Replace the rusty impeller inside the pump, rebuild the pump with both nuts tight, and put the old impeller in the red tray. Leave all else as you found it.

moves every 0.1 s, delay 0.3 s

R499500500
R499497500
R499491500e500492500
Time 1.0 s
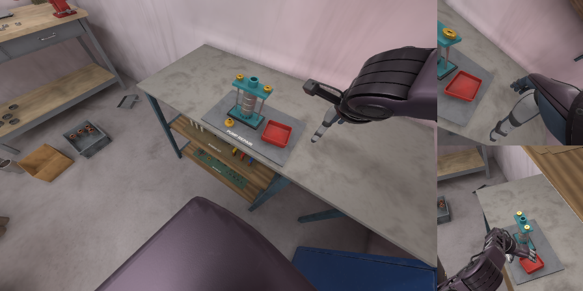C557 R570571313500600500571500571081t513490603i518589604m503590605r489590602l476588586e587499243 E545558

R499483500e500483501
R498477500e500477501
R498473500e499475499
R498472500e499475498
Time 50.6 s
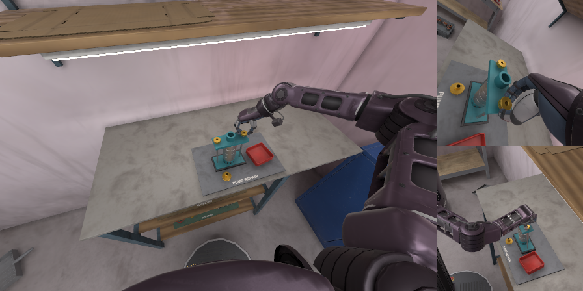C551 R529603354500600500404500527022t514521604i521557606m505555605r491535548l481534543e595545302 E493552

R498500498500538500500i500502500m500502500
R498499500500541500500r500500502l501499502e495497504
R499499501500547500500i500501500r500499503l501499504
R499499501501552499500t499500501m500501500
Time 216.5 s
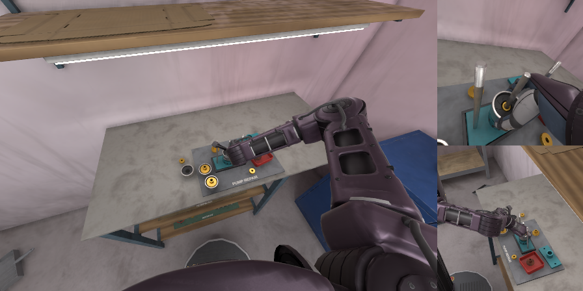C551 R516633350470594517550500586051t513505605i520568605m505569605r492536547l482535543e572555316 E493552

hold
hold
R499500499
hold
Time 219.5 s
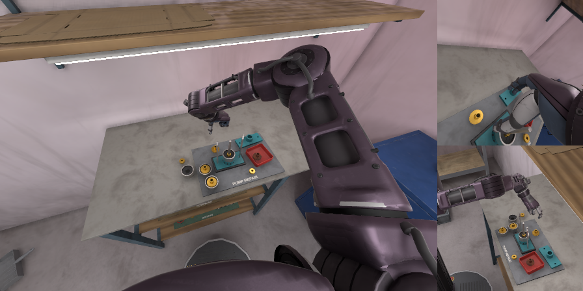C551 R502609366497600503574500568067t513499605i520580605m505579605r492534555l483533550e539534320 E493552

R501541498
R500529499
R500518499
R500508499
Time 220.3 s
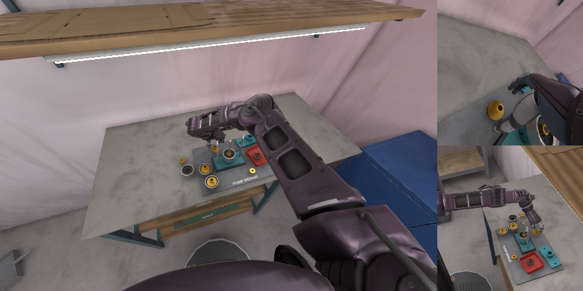C551 R500637368499600500577500564067t513499605i520580605m505579605r492534555l483533550e529556320 E493552

hold
R499500499500500499500t500511500i499488500m500488500
R500501499t500512500
R500502499t500511500i500489500m500488500
R500502499t500510500i500489500m500489500
R499503499t500509500i500495500m500495500
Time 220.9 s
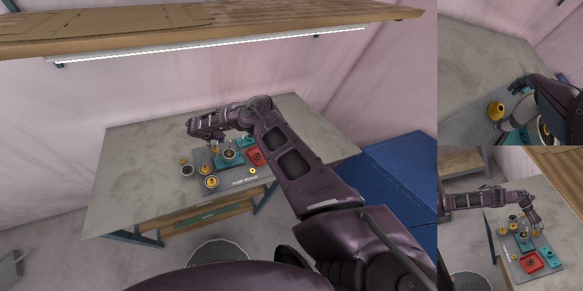C551 R499637368500600500577500564055t513505605i520573606m505573606r492534555l483533550e528556320 E493552

R499503499t500503500i500494500m500495500
R499503499t500503500
R500503499t500502499i500497499m500497499
R500507499t500510498i500494499m500494498r500500498l500500499
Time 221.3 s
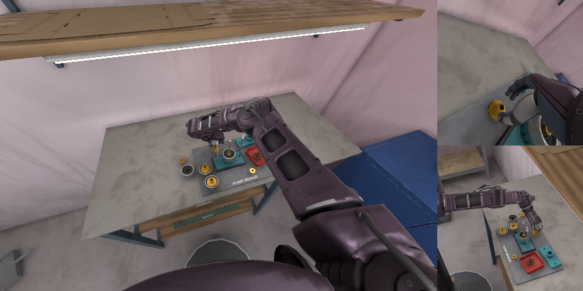C551 R500639368500600500577500564032t513517605i520562606m505561606r492534555l483533550e528558320 E493552

R500510498t500501500i501500500m499500500r499500500l500499500
R499512498i500501501m500502501
R500511499m500503501r500500501l500500501
R500507499
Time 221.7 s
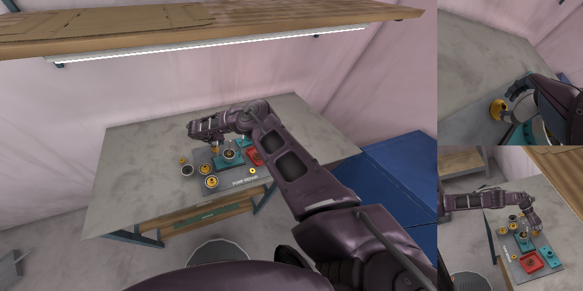C551 R500641368500600500577500564021t513522604i520557605m505556604r492534555l482533550e528559320 E493552

hold
hold
hold
Rt500506500i500493500m500495500
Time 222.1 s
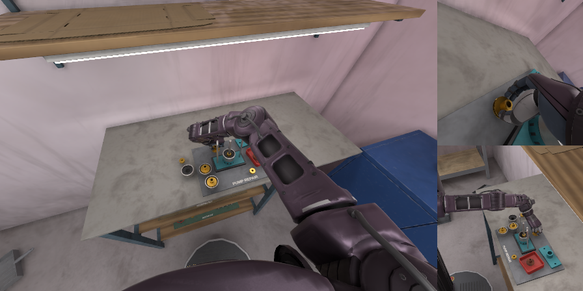C551 R500645368500600500577500564027t513519605i520559606m505559605r492534556l482533551e527563319 E493552

hold
Rt500506500i500492499m500495500
Rt500505500i500492499m500495500
Rt500505500m500495500
Rt500500499i500500499m500495500
Rt500503499i499498499m500499499
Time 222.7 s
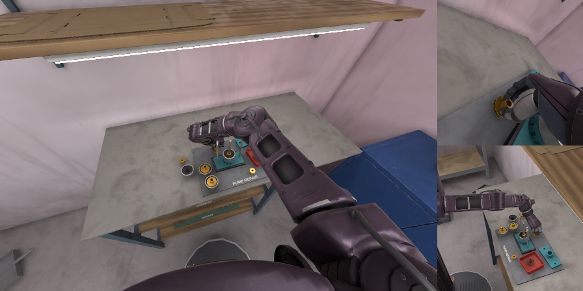C551 R500645368500600500577500564015t513525605i520551606m505554605r492534556l482533551e527563319 E493552

Rt501508498i499496499m500498499r500500499l500500499
Rt501513497i499494499m500496498r500500497l500500498
Rt501511497m500496498l501500498
R499497499l501500498
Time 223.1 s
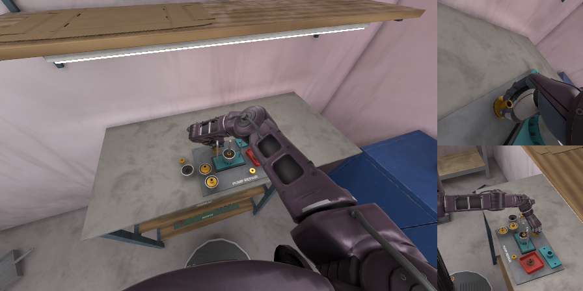C551 R500645368500600500577500564013t512525605i520549605m505551605r492534556l482533550e527563319 E493552

R499491499t501509497r500500498l501500498
R499480499r500500498l500500498
R500467499
R500456499r500500498l500500498
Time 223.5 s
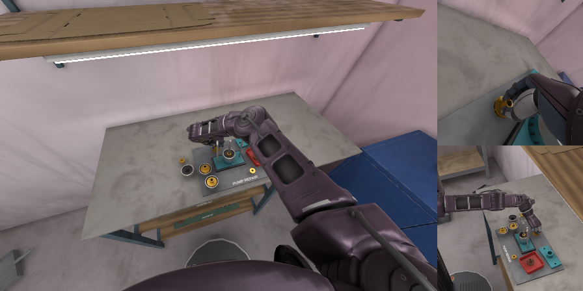C551 R500644368500600500577500564011t513527604i520549606m505551605r492534553l483533548e527563319 E493552

R499450499t501511497i498493498m500495498r500500498
R499447499t501512497r500500498l500501498e507460501
R499446499t501513496i498493497r500501498e501455498
R504451493499497499500m499494498l500501499e506450494
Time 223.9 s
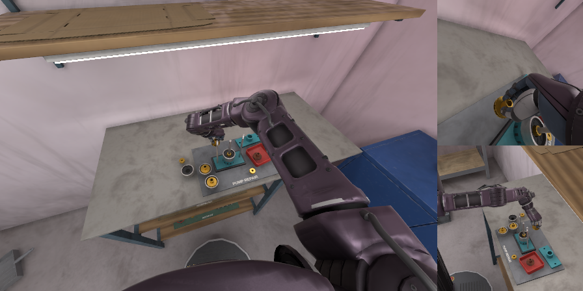C551 R500630368500600501577500564011t513527604i520549606m505551605r492534550l482533546e530554321 E493552

R514461482499491499500l500501499e520452493
R523471473500486500500r499501499l500501499
R528481468500483500500
R528489468499483500500
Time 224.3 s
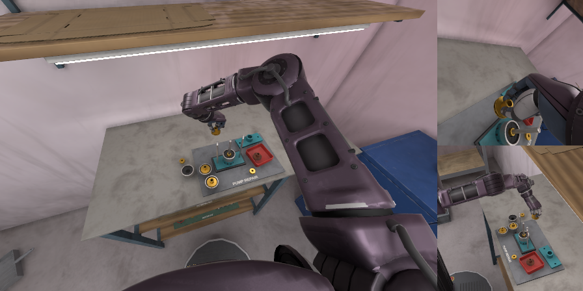C551 R501610367501600500574500567010t512527604i520549605m505551605r492534548l482534544e534536320 E493552

R525493471499485500500
R517497478499488500500
R507504489e510497497
R500507497
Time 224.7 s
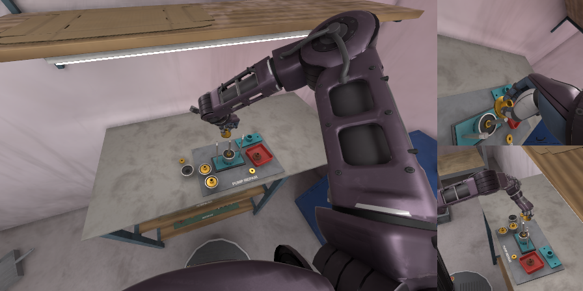C551 R512603354500600500557500582010t512527604i520549605m505551605r491535547l482535543e549521317 E493552

R498505500
hold
hold
R500499498
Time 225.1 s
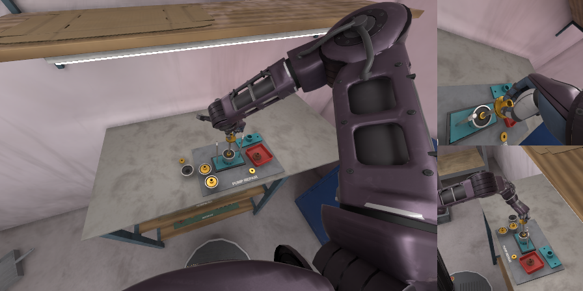C551 R515604350500600500550500586010t512527604i520549605m505551605r491535547l482535543e556519315 E493552

hold
hold
hold
R498502498
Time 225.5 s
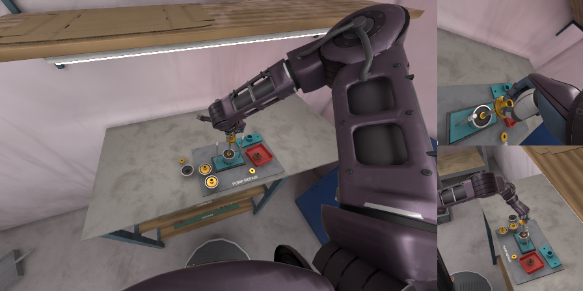C551 R516604350500600499550500586010t512527604i520549605m505551605r491535547l482535543e556520315 E493552

R498505497
R498506497
R499506498
R499507499
R499507499
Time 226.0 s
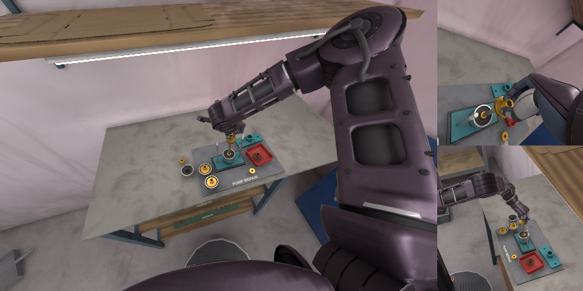C551 R515605350500600499550500586010t512527604i520549605m505551605r491535547l482535543e555520315 E493552

R499508499
R500509499
R500508499
hold
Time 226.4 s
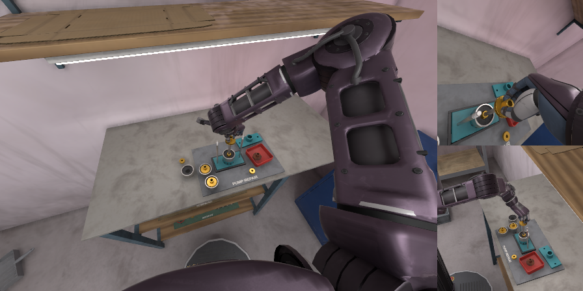C551 R515608350500600500550500586010t512527604i520549605m504550605r491535547l482535543e555522316 E493552

hold
R500511499
R500517498500500500500
R500523498501500501500
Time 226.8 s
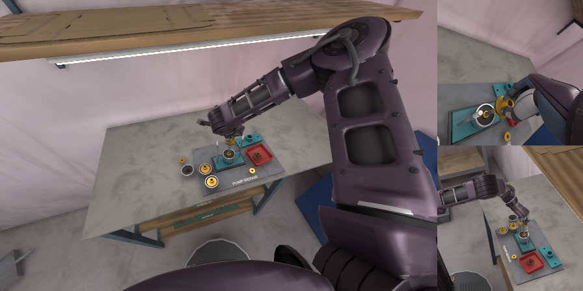C551 R515609351500600500550500586010t512527604i519548605m504550605r491535547l482535543e555523317 E493552

R501526498501500504500e500516505
R501526498503500508500e508518504
R502525498506500512500e520525503
R502524498507500514500e530532501
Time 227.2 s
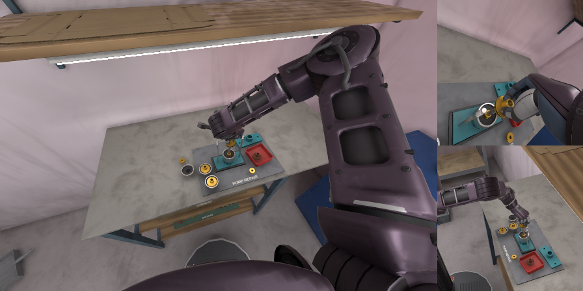C551 R515613351499600502550499586010t512527604i519549605m504550605r491535547l482535543e554525318 E493552

R501524498507500515500e533538499
R500524498506500513500e527539498
R499525498505500510500e522539497
R498526498e515537498
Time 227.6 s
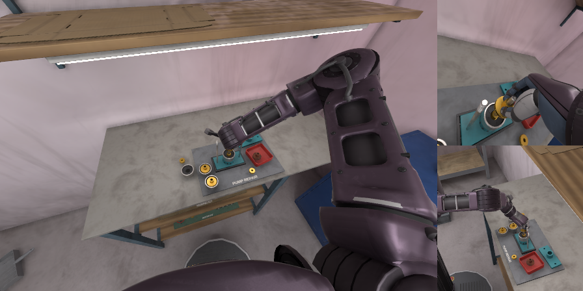C551 R516619351482598511550499586010t513527604i520549605m504550604r491535547l482535543e561533319 E493552

R498526499e509533497
R498524499e505527498
R498522499
R498517499
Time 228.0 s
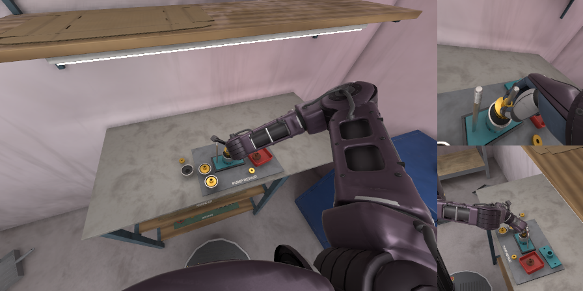C551 R515626351472594518551499586010t513526604i520549605m504549603r491535547l482535543e571547318 E493552

hold
hold
R497511499499499501500t500510497i499494498m500497500r500501499
Rt500503499i500498499m500499500r500501500
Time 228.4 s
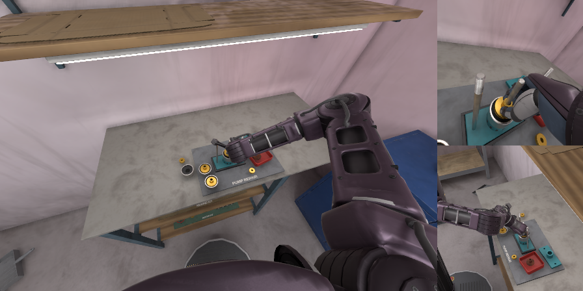C551 R516629351472594518551499586010t513526604i520549605m504549603r491535547l482535543e572552317 E493552

Rt500499500i500501500m500501500r500499500
Rt500496500i500503500m500503501r500499500
R498510500t500494501i500505500m500505501
R498509500t499491501i500509500m501509503r500500503l500500501
R498503500t499490501m501512504r500499503l500498505
R498495500t498488502i500505500m501514505r500499506
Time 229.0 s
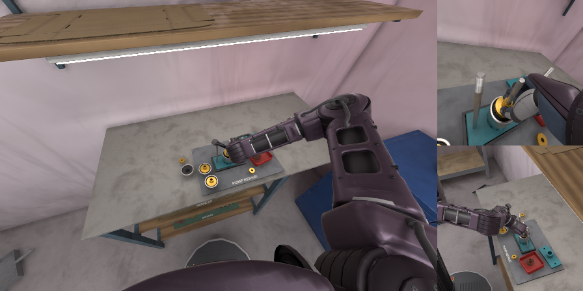C551 R515629351471594518550499587012t514526604i520551606m504551602r491535547l482535543e572553317 E493552

R498478501500501500500t498490501i500501500m501515505l500500502
R499462501t499499500m501511503r500500503l501500501
R499450499t500503500m500497500r500500502l501499502e507465495
R498447497t500504500m500492499
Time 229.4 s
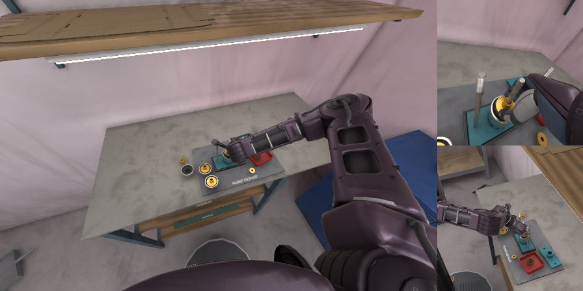C551 R515628350471594517550500587028t513518604i520560606m505558604r492534551l482533547e573552316 E493552

R492448496499498498500r500500501e499457494
R485455493498496495500l500500501e485456497
R472475487496493491500e464458503
R461496482494490488500e445466507
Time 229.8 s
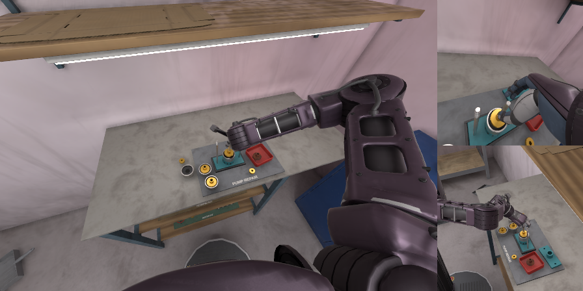C551 R515610350471594517550500586031t513518605i520559606m505563606r492533555l482532549e576540314 E493552

R456507480493489486500e436475507
R456510480494489485500e442493508
R461519481495489487500
R468530484496491489500
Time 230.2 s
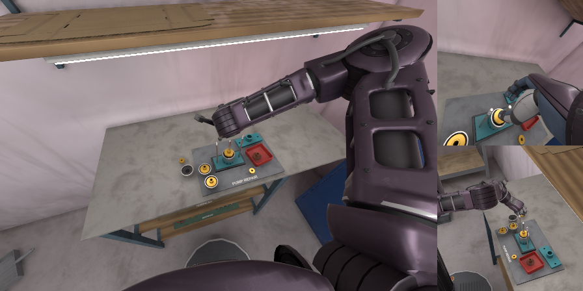C551 R505599345480598510542500591028t513519605i520559606m505559606r492533555l482532550e562523315 E493552

R481541490498495494500
R492549495
R499550498500499500500e488537507
R501545499e489532504
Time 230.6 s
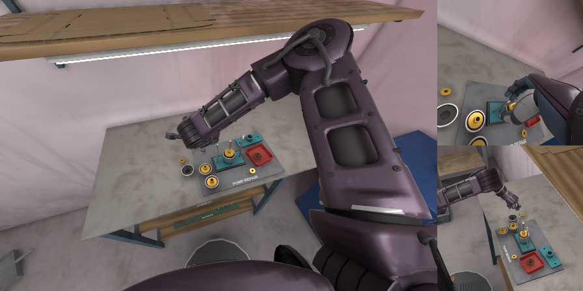C551 R490607337499600500528500596028t513519605i520559606m505559606r492533555l482532550e540525318 E493552

R500532499e492522502
R499520499
R500509499
R500503499
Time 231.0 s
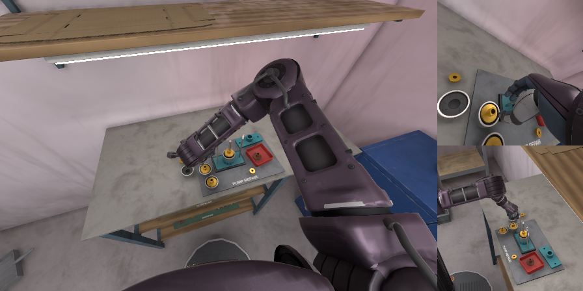C551 R489627336501600500526500597028t513519605i520559606m505559606r492533555l482532550e533539321 E493552

hold
hold
hold
R499503498
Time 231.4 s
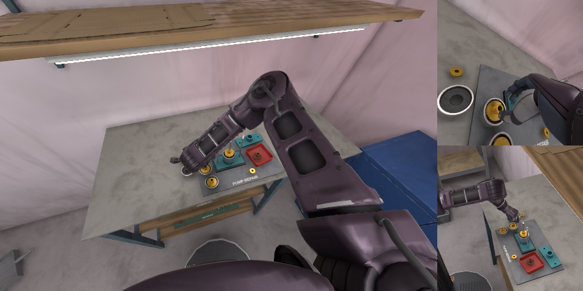C551 R489632336501600500526500597028t513519605i520559606m505559606r492533555l482532550e532544321 E493552

R499508498
R499513498
R499516499
R499514499
R500511498
